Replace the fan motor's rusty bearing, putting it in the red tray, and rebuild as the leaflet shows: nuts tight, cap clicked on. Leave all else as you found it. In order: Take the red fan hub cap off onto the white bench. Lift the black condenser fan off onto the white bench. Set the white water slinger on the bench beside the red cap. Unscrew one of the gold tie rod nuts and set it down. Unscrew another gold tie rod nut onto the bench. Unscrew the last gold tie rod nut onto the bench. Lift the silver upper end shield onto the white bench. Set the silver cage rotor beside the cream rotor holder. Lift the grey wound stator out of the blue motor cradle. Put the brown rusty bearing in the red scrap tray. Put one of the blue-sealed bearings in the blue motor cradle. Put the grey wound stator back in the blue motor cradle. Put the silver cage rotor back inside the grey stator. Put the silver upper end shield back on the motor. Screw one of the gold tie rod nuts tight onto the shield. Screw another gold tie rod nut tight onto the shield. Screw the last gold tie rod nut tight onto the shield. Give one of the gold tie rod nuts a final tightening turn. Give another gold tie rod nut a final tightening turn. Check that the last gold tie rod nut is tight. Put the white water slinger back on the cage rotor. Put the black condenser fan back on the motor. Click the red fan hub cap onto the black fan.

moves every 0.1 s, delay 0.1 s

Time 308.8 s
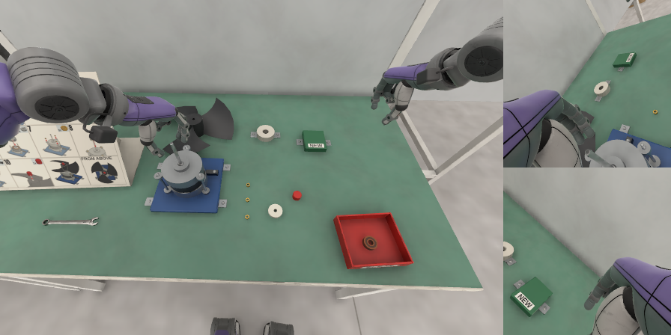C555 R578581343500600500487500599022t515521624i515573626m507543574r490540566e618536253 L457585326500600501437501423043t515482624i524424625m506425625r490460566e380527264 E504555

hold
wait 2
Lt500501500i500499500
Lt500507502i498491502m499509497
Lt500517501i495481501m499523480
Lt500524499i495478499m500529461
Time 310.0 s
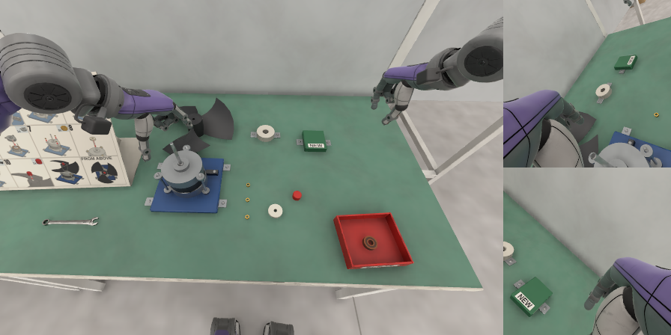C555 R578581343500600500487500599022t515521624i515573626m507543574r490540566e618536253 L457583326500600501437501423072t515512623i515394623m506457575r490460566e380527264 E504555

L501500500t500498501i500506502
L506503501t500493502i500514502m500500499
L513506501t500488501i499517497
L523510502499499500500t500487501i499512494e512500523
L533514504498499501500i500510487
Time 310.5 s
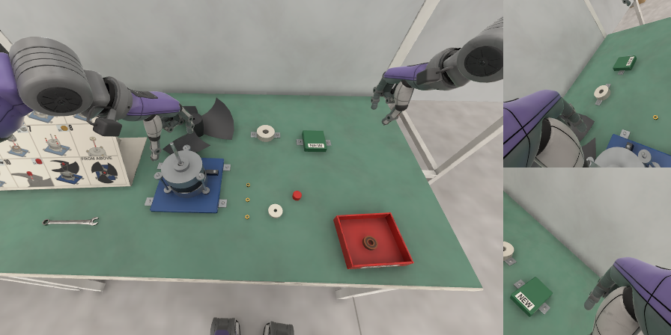C555 R578581343500600500487500599022t515521624i515573626m507543574r490540566e618536253 L462585326500600500437500422051t515501626i515413622m506457574r490460566e383528269 E504555

L542518505498499502500i501511486
L547520505498499502500t500498497i502510490
L549522505498499501500t500494492i501510495
L548525505498499501500t501489484i501506499
L542532504499499501500t501490484i501505500e538518531
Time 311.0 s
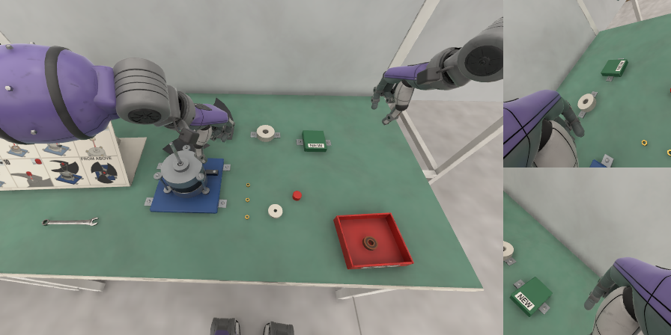C555 R578581343500600500487500599022t515521624i515573626m507543574r490540566e618536253 L486596328497600496438495421031t516489617i517429607m506457574r490460566e400534290 E504555

L535540503499499501500t501491489i501505500e535521523
L522541502t501491496e524523512
L512540501t501489499i500503500e515523505
L503531500t500499499i500502499
L500521500t500502500i500501500
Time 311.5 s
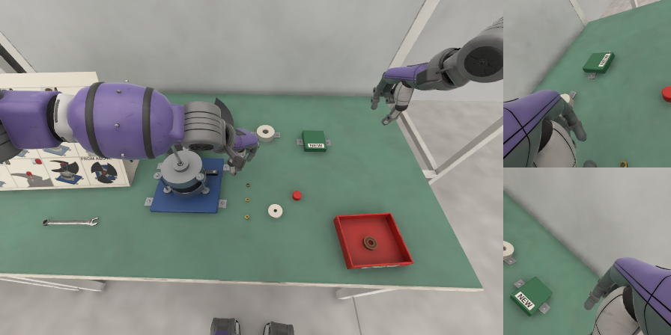C555 R578581343500600500487500599022t515521624i515573626m507543574r490540566e618536253 L497616328496600494439493421014t517475606i518435607m506457574r490460566e413544296 E504555

L500511500t500499500
hold
Lt500496500
Lt500498499i500503499
Lt500499500i499500500
L500504498500499500500t500498500i500502500
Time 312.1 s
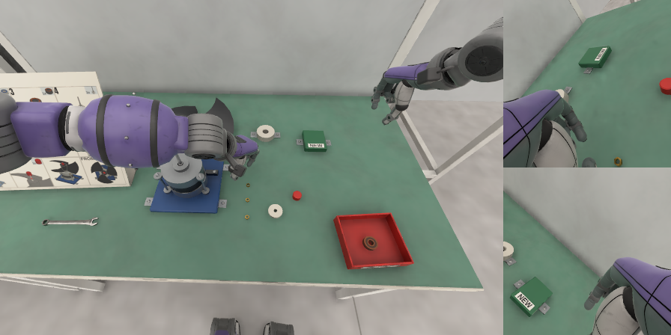C555 R578581343500600500487500599022t515521624i515573626m507543574r490540566e618536253 L497619328496600495439493421011t517473606i518436607m506457574r490460566e413546296 E504555

L502510496500497500500t501494499i501505498m500500498r500500498
L503515494500495500500t500499500i500499500m500499500r500500501
L504519493500494500500r500500501
L503521493500494500500t500502501r500500501
L503521494500495500500m500500501
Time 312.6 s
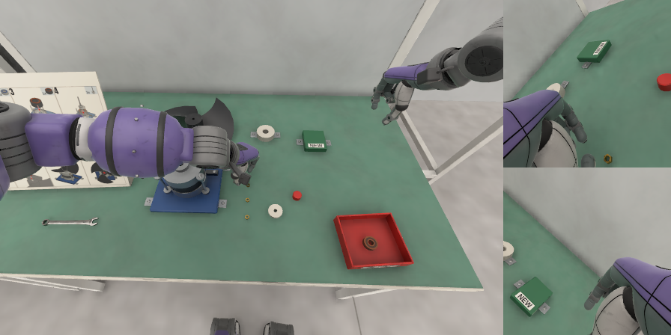C555 R578581343500600500487500599022t515521624i515573626m507543574r490540566e618536253 L498627326496600494446493416010t517471606i518435607m506456574r490460566e415553295 E504555

L501516497500497500500
L500512499
L500507500
L500505499
L500503500
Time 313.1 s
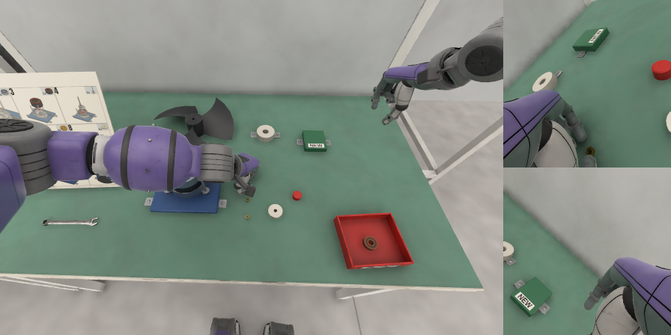C555 R578581343500600500487500599022t515521624i515573626m507543574r490540566e618536253 L498632325497600494448493415011t517471606i518435607m506456574r490460566e417557293 E504555

hold
hold
Lt500498500i500501501
Lt500495500i500504501
hold
L500501499i500505501
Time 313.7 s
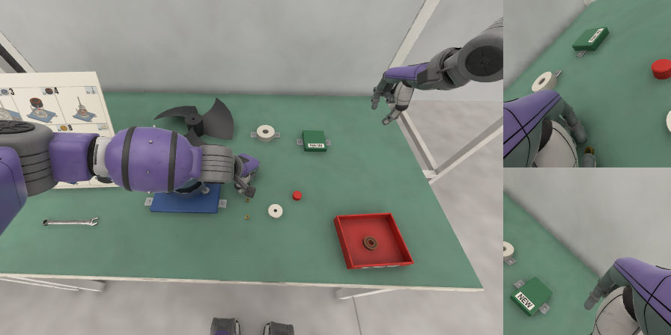C555 R578581343500600500487500599022t515521624i515573626m507543574r490540566e618536253 L498632325497600494448494415005t517467607i518438608m506456574r490460566e417557293 E504555

Lt500498500i501505500
Li501505500
Lt500498500i501505500
Lt500497500i500504501
Lt500501499i500500499
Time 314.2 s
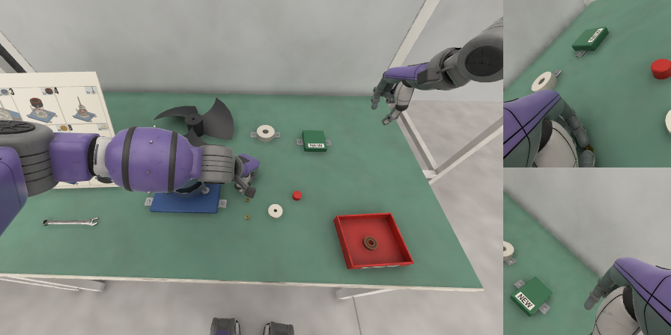C555 R578581343500600500487500599022t515521624i515573626m507543574r490540566e618536253 L498632325497600494448493415000t517465607i519444608m506456574r490460566e417557294 E504555

Lt500500498i500501498m500500497r500500498
Lt500498498i500503498r500500497
Li500502500m500500497r500500497
Lm500500497r500500497
Lm500500497
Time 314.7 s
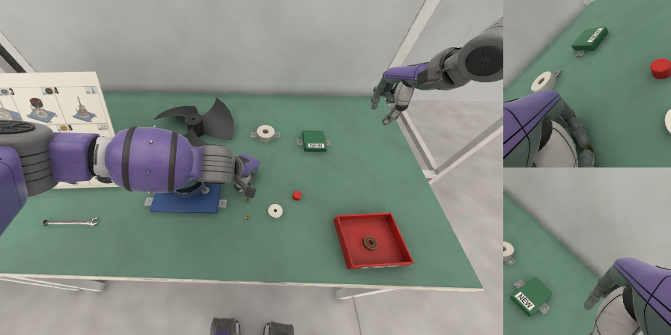C555 R578581343500600500487500599022t515521624i515573626m507543574r490540566e618536253 L498632325497600494448493415000t517465606i519444607m506456570r490460562e417557294 E504555

Lt501498500r500499498
hold
hold
L500497500
L500493500
L500491501i500503499
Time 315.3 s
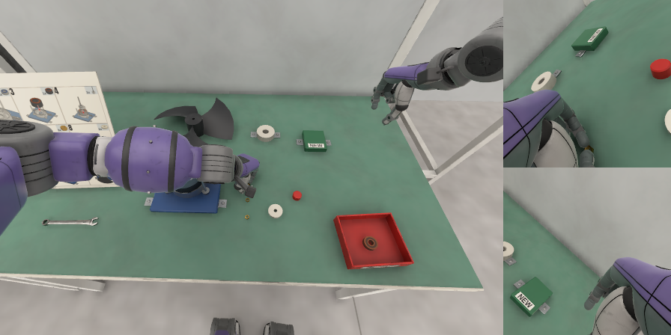C555 R578581343500600500487500599022t515521624i515573626m507543574r490540566e618536253 L498632324496600494448493415000t518465606i519445608m506456569r490459561e417556294 E504555

L500489501t500498499
L500484500
L500477500
L500466500
L499456500500499500500e494476506
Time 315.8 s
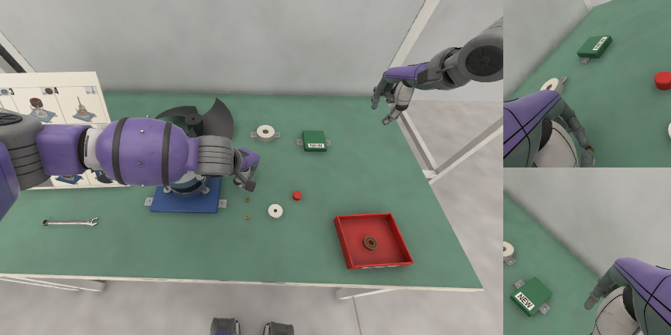C555 R578581343500600500487500599022t515521624i515573626m507543574r490540566e618536253 L498623325497600494448493415000t518465606i519445608m506456569r490459561e414552295 E504555

L497450502500495500500e494473506
L494451504499489500500e495475505
L488465508499478500500e499486503
L482481511500469500500e502496502
L479492513500463499500e505502502
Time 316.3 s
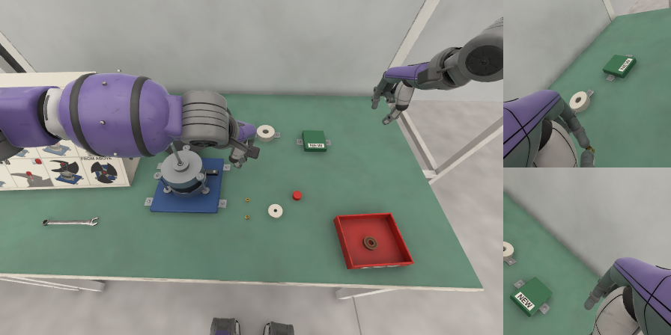C555 R578581343500600500487500599022t515521624i515573626m507543574r490540566e618536253 L495601327499600494469493405000t518465606i519445608m506456568r490459561e413542297 E504555

L478498514500461499500e508505503
L478501514500460499500e510507504
L478501514501460500500e512508505
L478501514501461500500e513508505
L479501514501461500500e513507505
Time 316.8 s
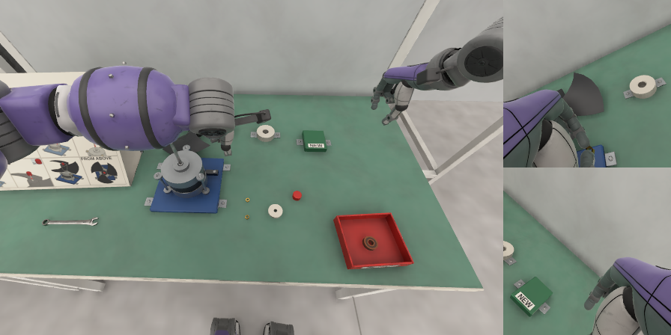C555 R578581343500600500487500599022t515521624i515573626m507543574r490540566e618536253 L482600335505600496543494410000t518465606i519445608m506456568r490459561e417545298 E504555

L478501513501460500500e513506505
L477501511501461500500e512496507
L474501508500461500500e507486507
L472499505501463501500e504479507
L469500502501463501500e499478505
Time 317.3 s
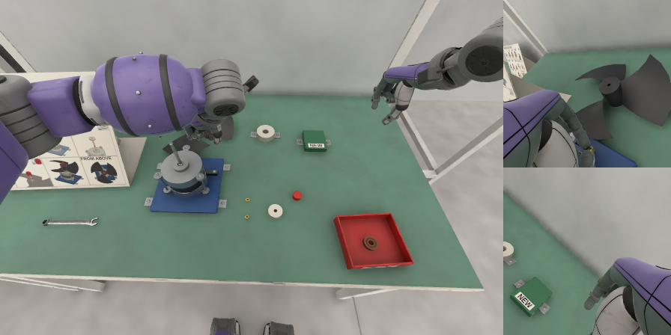C555 R578581343500600500487500599022t515521624i515573626m507543574r490540566e618536253 L470600341507600501591494459000t518465606i519445608m506456568r490459561e421542301 E504555

L468501499501466501500e495480502
L471504497500471500500e494491499
L478509497500478500500e495501497
L488514498500488500500
L496514500
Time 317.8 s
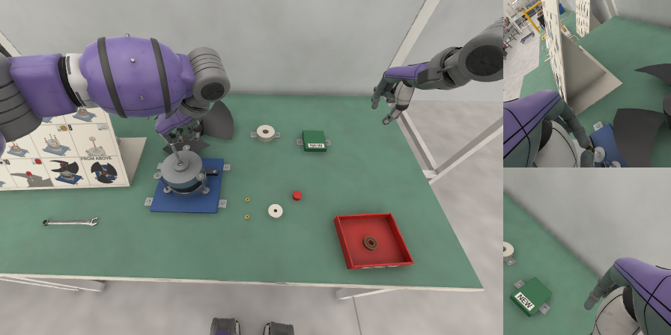C555 R578581343500600500487500599022t515521624i515573626m507543574r490540566e618536253 L457604340505600505600495504000t518465606i519445608m506456568r490459561e419538301 E504555

L500509500
hold
hold
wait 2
L500501501
L500502501
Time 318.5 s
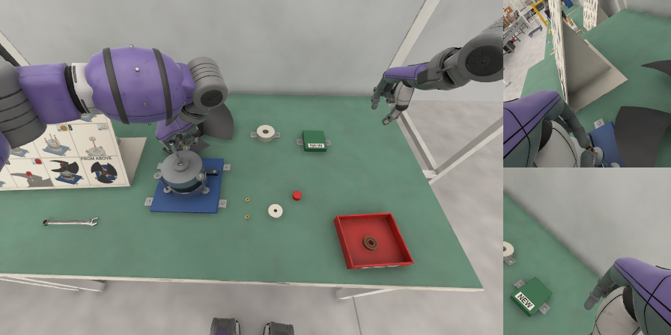C555 R578581343500600500487500599022t515521624i515573626m507543574r490540566e618536253 L457606340505600505600495504000t518465606i519445608m506456568r490459561e419540301 E504555

L500502500
L500502500
hold
L500502500
hold
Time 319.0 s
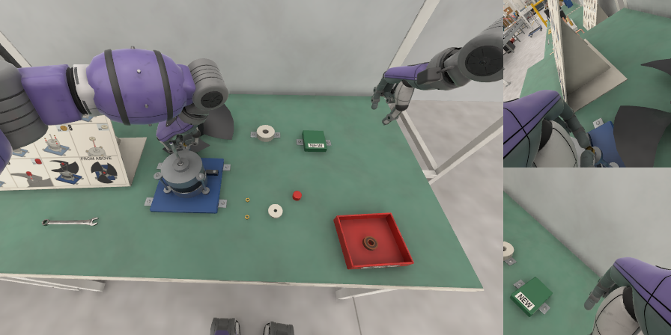C555 R578581343500600500487500599022t515521624i515573626m507543574r490540566e618536253 L457607340505600505600495504000t518465606i519445608m506456568r490459561e419540301 E504555

hold
L500501500
hold
L500502500
hold
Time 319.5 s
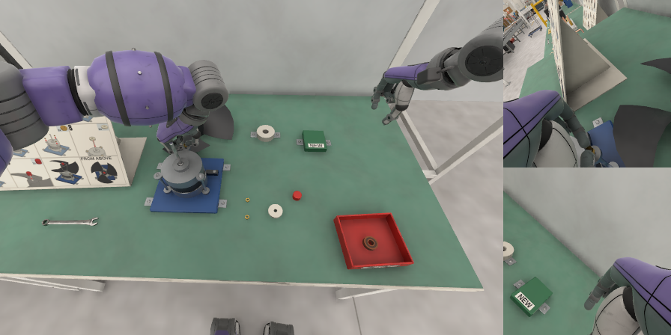C555 R578581343500600500487500599022t515521624i515573626m507543574r490540566e618536253 L457607340505600505600495504000t518465606i519445608m506456568r490459561e419540301 E504555

L500501500
L500501500
L500502500
hold
L500501500
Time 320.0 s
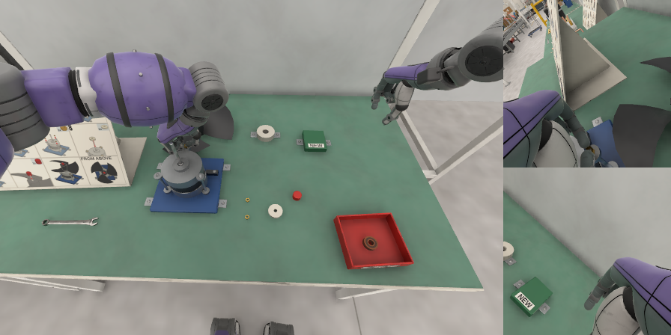C555 R578581343500600500487500599022t515521624i515573626m507543574r490540566e618536253 L457608340505600505600495504000t518465606i519445608m506456568r490459561e420541301 E504555

L500500500
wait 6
L500500500500501500500
L500500500500508500500
L499500501500517500500
L499500501500530500500
L498500502500542500500
L498500502500547500500e472486485
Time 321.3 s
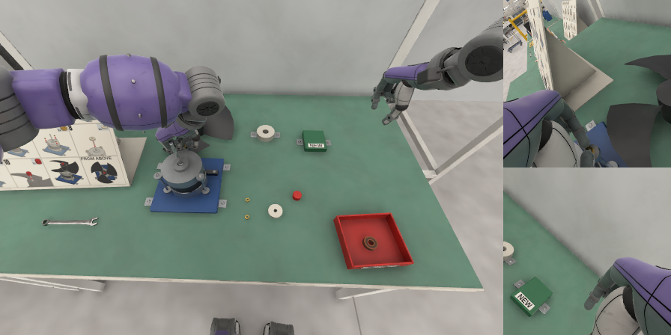C555 R578581343500600500487500599022t515521624i515573626m507543574r490540566e618536253 L457608340506600503596495472000t518466606i519445608m506456568r490459561e413538298 E504555

L499500502500548500500
L499500502500547500500t500497499i501503498m500500499r500500499
L499501502500548499500t500496499i501504498e469489477
L500501502500549499500m500500498r500500498
L500500502500548499500m500500498r500499498
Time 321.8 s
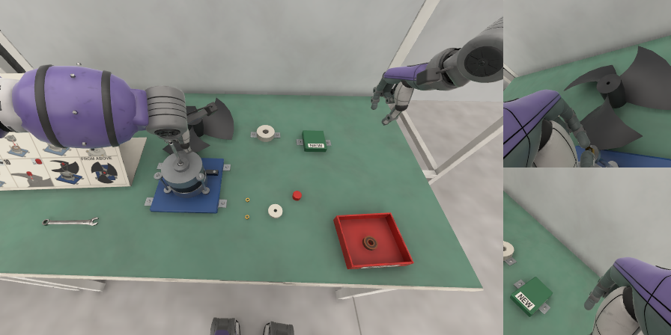C555 R578581343500600500487500599022t515521624i515573626m507543574r490540566e618536253 L457608341507600497541495409000t517466607i519445608m506456568r490459560e398532288 E504555

L501500502500548500500t500495498m500499498e480490479
L501501501500546500500
L501501501500543499500i501505497m500500499r500500499e493487493
L501501500500539499500e499483500
L501501500500535499500
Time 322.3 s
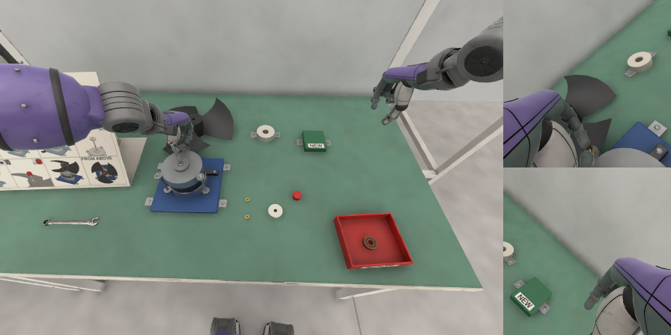C555 R578581343500600500487500599022t515521624i515573626m507543574r490540566e618536253 L457608342502600493453495412000t517465607i519445608m507456565r490458557e392526282 E504555

L501501501500531500500
L501501501500529500500e503504504
L501501501500530500500e501518501
L501501501500535500500e503527502
L501501500500539500500
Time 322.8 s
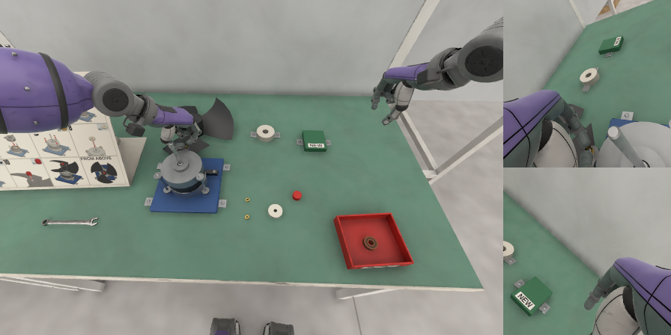C555 R578581343500600500487500599022t515521624i515573626m507543574r490540566e618536253 L458608342498600493417495445000t517465607i519445608m507456565r490458557e394529284 E504555

L502501500500544500500
L502501499499546500500
L502501499499548500500
L501501499500548500500e534507526
L501501498500548500500
